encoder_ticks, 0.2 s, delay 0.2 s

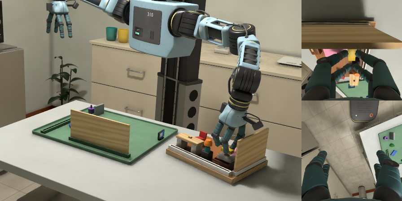R joints 119 51 -99 107 -69 98 146, 432 -196 294, 0 0 -100, 0 100 0, 112, tips 19 -66 131, 19 66 131, -19 66 131, -19 -66 131. L joints 104 90 -121 54 -70 82 -34, 321 671 81, 2 -19 -98, 100 10 0, 14, tips 19 15 131, 19 -15 131, -19 -8 129, -19 10 129. Torso joints 706. Base. Camera 1240 1401 577, -61 -73 -31, -78 63 6
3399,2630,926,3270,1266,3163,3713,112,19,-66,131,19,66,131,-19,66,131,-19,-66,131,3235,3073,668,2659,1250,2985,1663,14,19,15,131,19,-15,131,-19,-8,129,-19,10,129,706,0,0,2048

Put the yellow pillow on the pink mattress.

3399,2630,926,3269,1266,3162,3713,112,19,-66,131,19,66,131,-19,66,131,-19,-66,131,3228,3076,664,2664,1255,2975,1662,0,19,11,130,19,-9,129,-19,-8,129,-19,11,129,706,0,0,2048
